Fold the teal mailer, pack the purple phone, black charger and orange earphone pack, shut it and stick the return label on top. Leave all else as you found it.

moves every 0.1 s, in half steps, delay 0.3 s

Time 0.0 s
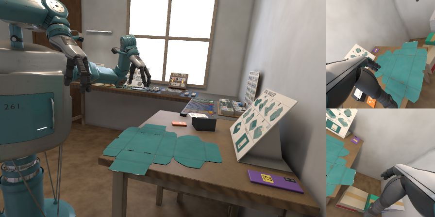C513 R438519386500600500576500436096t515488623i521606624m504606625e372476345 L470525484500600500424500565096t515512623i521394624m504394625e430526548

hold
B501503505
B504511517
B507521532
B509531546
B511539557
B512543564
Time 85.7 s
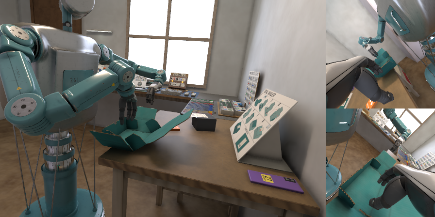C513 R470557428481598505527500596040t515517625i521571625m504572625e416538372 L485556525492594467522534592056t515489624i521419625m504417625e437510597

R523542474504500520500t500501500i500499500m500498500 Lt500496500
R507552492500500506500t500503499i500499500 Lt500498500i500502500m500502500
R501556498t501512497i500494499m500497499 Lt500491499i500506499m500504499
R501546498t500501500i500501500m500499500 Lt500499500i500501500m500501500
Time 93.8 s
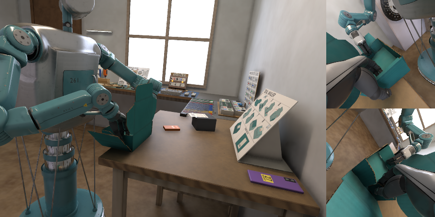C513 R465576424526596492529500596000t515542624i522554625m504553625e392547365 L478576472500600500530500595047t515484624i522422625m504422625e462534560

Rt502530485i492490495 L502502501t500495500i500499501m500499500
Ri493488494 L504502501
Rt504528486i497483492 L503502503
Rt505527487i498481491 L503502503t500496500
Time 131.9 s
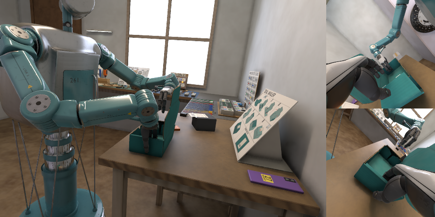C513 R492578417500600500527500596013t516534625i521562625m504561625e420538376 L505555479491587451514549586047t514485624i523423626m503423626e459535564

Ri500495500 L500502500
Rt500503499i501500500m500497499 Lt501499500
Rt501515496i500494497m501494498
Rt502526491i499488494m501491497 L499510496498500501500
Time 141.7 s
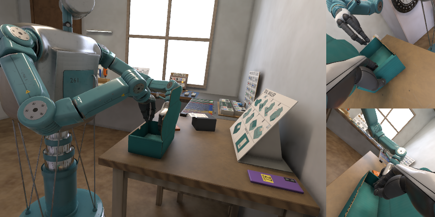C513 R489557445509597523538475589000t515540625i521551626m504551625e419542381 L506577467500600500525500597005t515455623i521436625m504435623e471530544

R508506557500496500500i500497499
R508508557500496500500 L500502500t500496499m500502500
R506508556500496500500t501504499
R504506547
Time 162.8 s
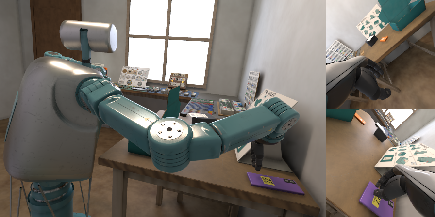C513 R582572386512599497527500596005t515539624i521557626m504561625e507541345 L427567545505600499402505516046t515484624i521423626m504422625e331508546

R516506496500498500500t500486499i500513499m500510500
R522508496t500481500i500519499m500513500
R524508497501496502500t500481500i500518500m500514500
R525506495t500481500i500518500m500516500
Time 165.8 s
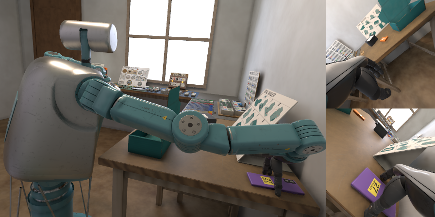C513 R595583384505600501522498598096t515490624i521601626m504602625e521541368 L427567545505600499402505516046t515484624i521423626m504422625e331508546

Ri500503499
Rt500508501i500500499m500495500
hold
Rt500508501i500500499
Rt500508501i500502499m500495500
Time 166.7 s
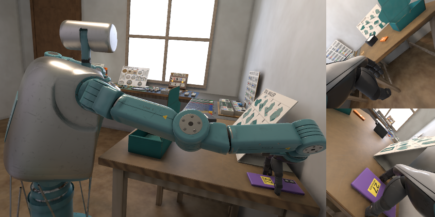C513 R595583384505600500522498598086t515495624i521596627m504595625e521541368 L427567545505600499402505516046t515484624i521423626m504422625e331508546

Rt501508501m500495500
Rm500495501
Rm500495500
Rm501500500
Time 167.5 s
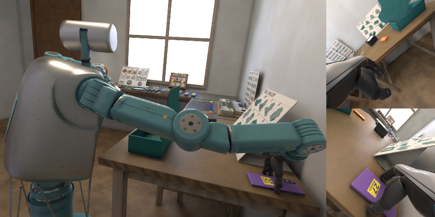C513 R595583383505600500521499598081t515500624i521601626m504589625e521541368 L427567545505600499402505516046t515484624i521423626m504422625e331508546

hold
Rt501508501
Rt501508501
hold
Rt501507500
Rt501506500
hold
Ri501500500m500498500
Rt501515501i500494502m500496500
Rt502524499i500488502m500493499
Rt502526498i500488502m500493499
Rt502524498m500490499
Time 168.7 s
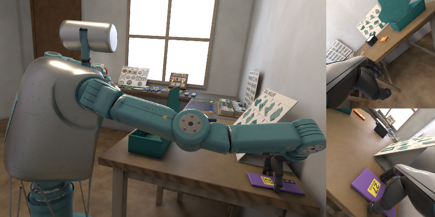C513 R594583383505600500521499598077t514503624i521600626m504590625e521541367 L427567545505600499402505516046t515484624i521423626m504422625e331508546

Rt501522498m501486499
Ri500494501m501485499
Rt501522497
hold
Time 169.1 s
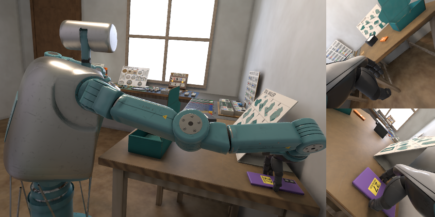C513 R595583383505600500522499598067t515509624i521592628m504591626e521541367 L427567545505600499402505516046t515484624i521423626m504422625e331508546

R501508502
R501504502
R501502502
R499498502502500501500
R500492500
R500486500
R496478501
R491474503
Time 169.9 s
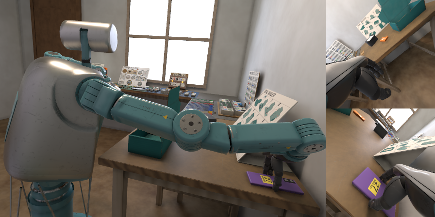C513 R595582384505600501521498598067t516510624i521592628m504591626e521540368 L427567545505600499402505516046t515484624i521423626m504422625e331508546

R486470504t499522497m501485498
R486470504
R491480501
R496492501
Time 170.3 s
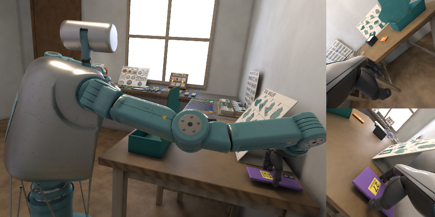C513 R593577384505600501521498598067t516510624i521592628m504591626e520541365 L427567545505600499402505516046t515484624i521423626m504422625e331508546

hold
hold
hold
R475496501
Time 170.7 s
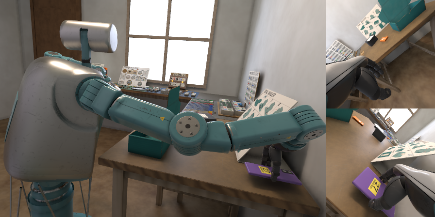C513 R592575385505600501522498598067t515510624i521592628m504591626e519541363 L427567545505600499402505516046t515484624i521423626m504422625e331508546

R445490502
R431488500
R432488502e439470412
R445492502e449448428
R458492508502498501500e466454454
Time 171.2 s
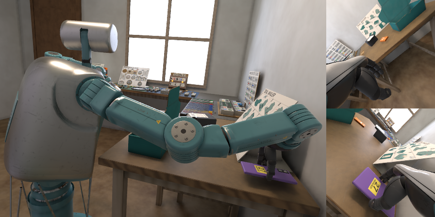C513 R583574385505600500522498598067t515510624i521592628m504591626e511544351 L427567545505600499402505517046t515484624i521423626m504422625e331508546

R466496508e476498476
R469498505e484536491
R467498498
R450496499
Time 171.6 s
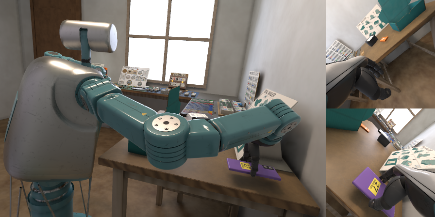C513 R574572386505600501521498598067t515510624i521592628m504591626e503538340 L427567545505600499402505516046t515484624i521423626m504422625e331508546

R429496501
R416496501
R414496501499500502500
R413496503
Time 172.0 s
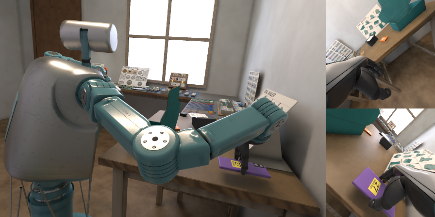C513 R565572386505600501521498598067t515510624i521592628m504591626e497551338 L427567545505600499402505516046t515484624i521423626m504422625e331508546

R415496503
R413498505
R415498503e448524486
R443498503e459506483
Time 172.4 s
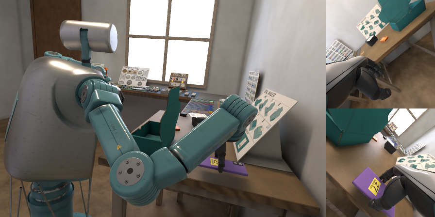C513 R544572386505600501521498598067t515510624i521592628m504591626e487563338 L427567545505600499402505516046t515484624i521423626m504422625e331508546

R476498503e484498491
hold
hold
hold
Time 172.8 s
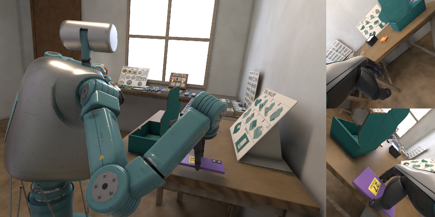C513 R532571387505600501521498598067t515510624i521592628m504591626e479567336 L427567545505600499402505516046t515484624i521423626m504422625e331508546

hold
hold
R501498502
R501498504t499522497i500495500
hold
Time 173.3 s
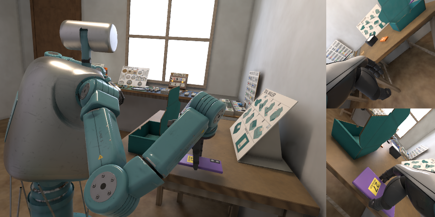C513 R532572387504600501521498598067t515510624i521592628m504591626e479566336 L427567545505600499402505516046t515484624i521423626m504422625e331508546

hold
hold
R498496499 L500498500
R498488499e499494502 L498488499e498494499
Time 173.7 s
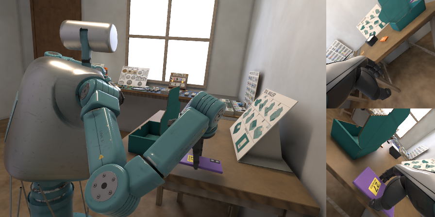C513 R532571388504600501521498598067t514510624i521592627m504591626e479566336 L427567545505600499402505516046t515484624i521423626m504422625e331508546

R499474498501500498500e500480500 L498474499e496486501
R499460498e501466498 L498460499501500498500e495478503
R498448499e503456497 L498452499e495474503
R500446500e503452497 L498448499e494472505
R500450500e501452496 L500452500e498474506
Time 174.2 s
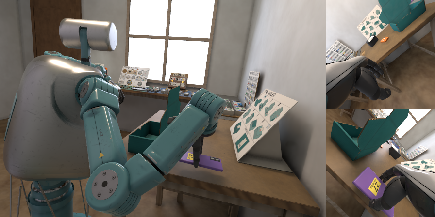C513 R532568387505600501521498598067t514510624i521592627m504591626e479562335 L427563545505600499402505517046t515484624i521423626m504422625e330505546

R500452500e499452496 L500452500e498474506
R500454500e497452495 L500456500e498476506
R500454500e497452495 L500456500e498476506
R500454500e499452496 L500456500e501476504
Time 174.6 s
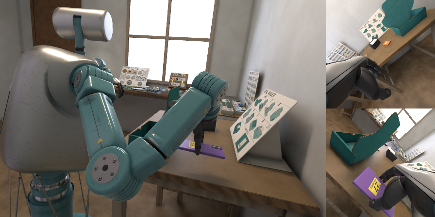C513 R532557387505600501521498598067t514510624i521592627m504591626e480552335 L427552545506600499402506517046t515484624i521423626m504422625e329500547

R500456500e499454496 L500458500e501476504
R500460500e497456495 L500460500e501478504
R502460501e499456498 L501460502e501478504
R501460502e499456498 L501460502e503478505
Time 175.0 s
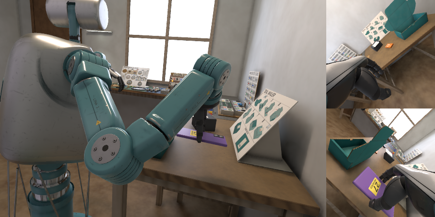C513 R532547387505600501521498598067t514510624i521592627m504591626e480541334 L427543545506600499402506517046t515484624i521423626m504422625e329495548

R499464502e496458499 L502466501e503480503
R500476500e494468498 L500478500499500502500e503484503
Re498486501 L500492500
hold
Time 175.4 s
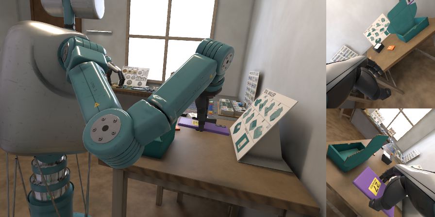C513 R532538387505600501521498598067t514510624i521592627m504591626e479532333 L427533545506600499402506517046t515484624i521423626m504422625e330490548

hold
R500496500500500500500t501521498m500484498
hold
hold
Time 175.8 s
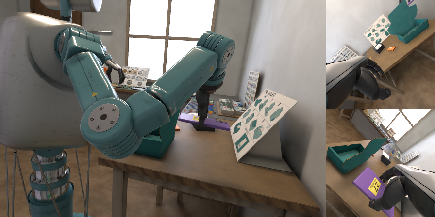C513 R532537387505600501521498598067t514510624i521592627m504591626e479531333 L427533545505600499402505517046t515484624i521423626m504422625e330489549

B500501498
B501503491
B503507482
B505511472
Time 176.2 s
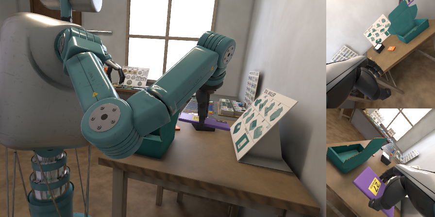C513 R532537387505600501521498598067t515510624i521592627m504591626e479530333 L427532545505600499402505517046t515484624i521423626m504422625e330489549

B507515463
R499498502 B509518454
B510521447
B511523440
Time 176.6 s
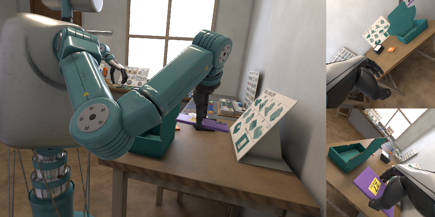C513 R527537381505600501529498596067t515510625i521592627m504591626e470530331 L436532546505600499403505525046t515484624i521423626m504422625e340489558

B512525434
B513527430
B514528427
B515529424
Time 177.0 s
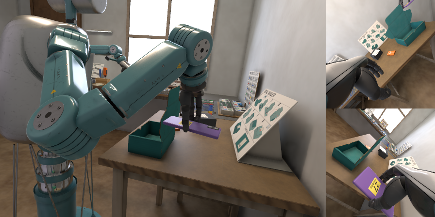C513 R517537369505600500544498590067t515510625i521592627m504591626e450530330 L453532547505600498408505540046t515484624i521423626m504422625e364489577

B515529422
Rt499522497 B515529422
B515529423
B514529426
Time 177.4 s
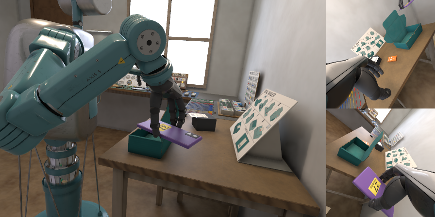C513 R499537356505600499563498577067t515510625i521592627m504591626e424531333 L478532544504600497420505560046t515484624i521423626m504422625e398489593

B513527429
B513525434
B512523440
B510521446
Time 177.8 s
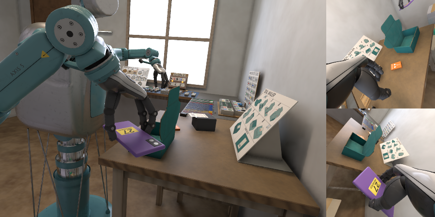C513 R478537347505600498580498560067t515510624i521592627m504591626e400531342 L502532534503600496436505577046t515484624i521423626m504422625e435489601

B508518454
B507514462
B505511471
B503508480
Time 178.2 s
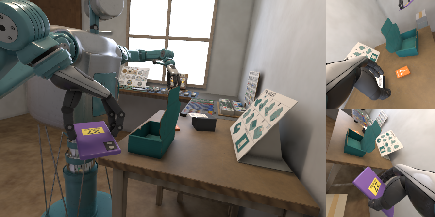C513 R459537343504600497590498543067t515510624i521592627m504591626e384531352 L520532522502600495453505588046t515484624i521423626m504422625e463489601

B502504490
hold
hold
hold
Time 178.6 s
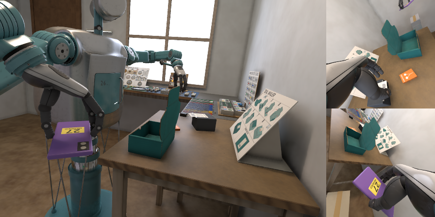C513 R453537343504600497593498537067t515510624i521592627m504591626e378530356 L525532518502600495459505591046t515484624i521423626m504422625e474489600

hold
hold
hold
R512514537500486500500
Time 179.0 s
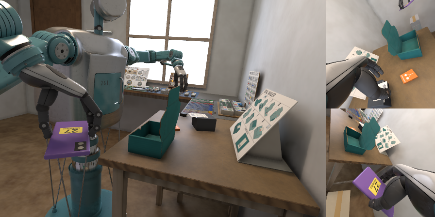C513 R453537342504600497593498537067t515510624i521592627m504591626e379530356 L525532517502600495459505591046t515484624i521423626m504422625e474489600

R524530572500472500500
R527536588500466500500
R527534588500466500500
R527534590500466500500
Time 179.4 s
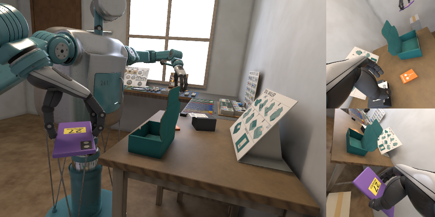C513 R456541352504600497587498549067t515510624i521592627m504591626e379532357 L525532517502600495459505591046t515484624i521423626m504422625e474489600

R527536588501468498500
R527536588502468499500
R529534588502468499500
R529532590500472500500e540516500
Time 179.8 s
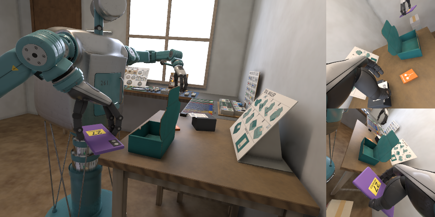C513 R462549371504600498573499568067t515510624i521592627m504591626e382533357 L525532517502600495459505591046t515484624i521423626m504422625e474489600

R529528590500478500500
R527520588501486498500
R528514586
R527508588502502499500
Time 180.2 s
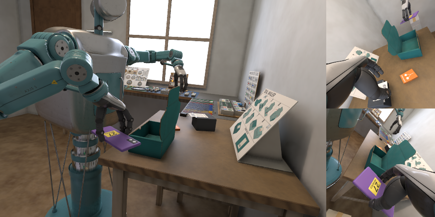C513 R467555388504600498560499580067t515510624i521592627m504591626e390536357 L525532517502600495459505591046t515484624i521423626m504422625e474489600

R527504588502506499500e558540528
R526504587501508498500e562542536
R526504585500508500500e565538541
R526502585500510500500e566536545
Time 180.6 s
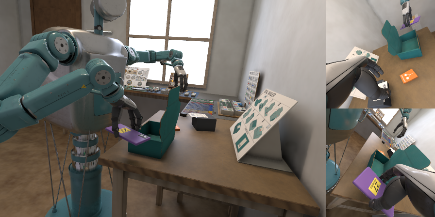C513 R473557406504600499559498580067t515510624i521592627m504591626e402543361 L525532517502600495459505591046t515484624i521423626m504422625e474489600

R527502583501514498500
R528504573501528498500
R528504559502542501500
R525500541502550499500
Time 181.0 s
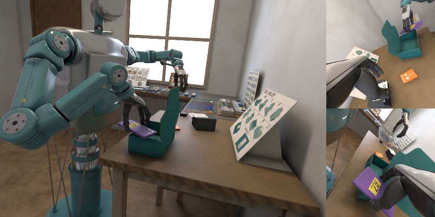C513 R480558426504600498568499574067t515510624i521592627m504591626e416551370 L525532517502600495459505591046t515484624i521423626m504422625e474489600

R520498529501550498500
R520500523501552498500
R521500521500552500500
R520500523500552500500
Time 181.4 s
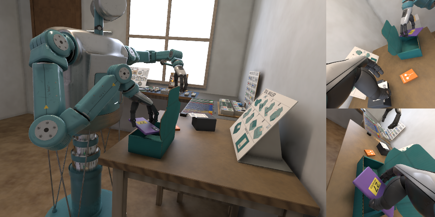C513 R485559434504600497589498545067t515510624i521592627m504591626e424556382 L525532517502600495459505591046t515484624i521423626m504422625e474489600

R520500523498550499500
R517500520498542499500e531504543
R514500515500534500500e533492521
R514498517501528498500e566454464
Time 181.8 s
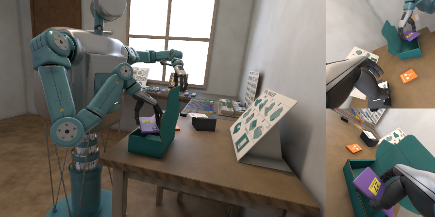C513 R489559439502600496600498509067t515510624i521592627m504591626e431559394 L525532517502600495459505591046t515484624i521423626m504422625e474489600

R513498519501528498500e604396415
R514500510500530500500e613366418
R511502505501532502500e596372454
R508500507501528502500e572398484
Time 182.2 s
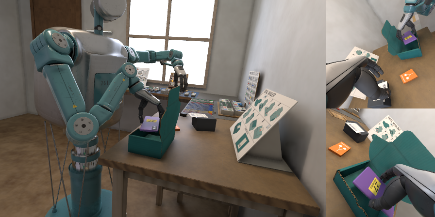C513 R491559443503600496599497490067t515510624i521592627m504591626e444549388 L525532517502600495459505591046t515484624i521423626m504422625e474489600

R507498504499518502500e539442497
R502498501
hold
hold
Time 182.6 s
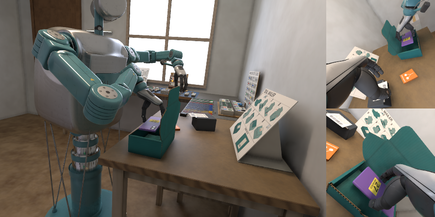C513 R494560444501600495596497471067t515510624i521592627m504591626e460529383 L525532517502600495459505591046t515484624i521423626m504422625e474489600

R504528499e499492489
R507556498e494496486
R510568495e487510488
R507568496e483520493
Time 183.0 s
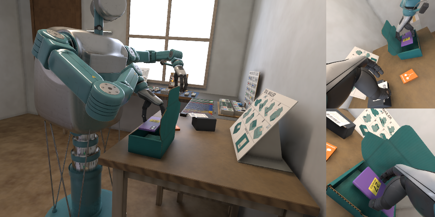C513 R494564443500600495596498471067t515510624i521592627m504591626e460528382 L525532517502600495459505591046t515484624i521423626m504422625e474489600

R505558497
R504544499
R502534501
R500526500
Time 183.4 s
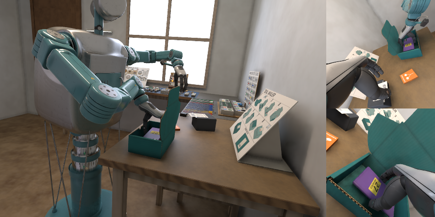C513 R495577443500600495596498471067t515510624i521592627m504591626e457531381 L525532517502600495459505591046t515484624i521423626m504422625e474489600

R500516500
R500504500
hold
hold
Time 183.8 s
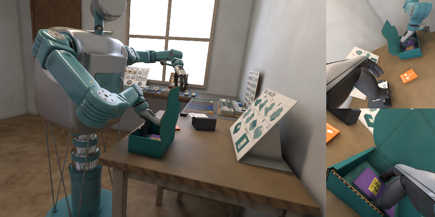C513 R496582443500600495596498471067t515510624i521592627m504591626e455533381 L525532517502600495459505591046t515484624i521423626m504422625e474489600

hold
R500500500t500511499i500498500m500492499
Rt499500500i500499500m500499500
Rt500499500i500501500m500501500
Rt500499500i500502500m500501500
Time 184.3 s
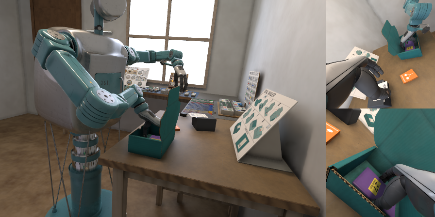C513 R496582443500600495596498471068t514509624i521592627m504592626e455533381 L525532517502600495459505591046t515484624i521423626m504422625e474489600

Rt500499500m500502500
Rt500498500i500503500m500503500
Rt501491500i500506499m500505500
Rt501490500i500506499m500502500
Rt501493500
hold
